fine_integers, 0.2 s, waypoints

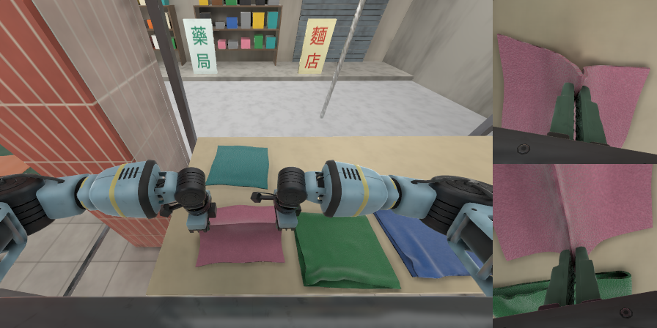R 401 -110 864, 1 0 -100, 100 3 1, 4. L 393 132 867, -1 -1 -100, 100 3 -1, 4. Base. Head 0 45. Camera 148 0 1397, 71 0 -71, 0 -100 0
40098,-10993,86377,21875,22494,129,420,39329,13161,86690,-21907,-22517,146,437,0,0,0,-10,7846

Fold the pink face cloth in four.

39978,-10982,88777,21841,22265,220,0,39397,13250,89090,-22094,-22510,-240,0,-6,-21,0,-32,7846
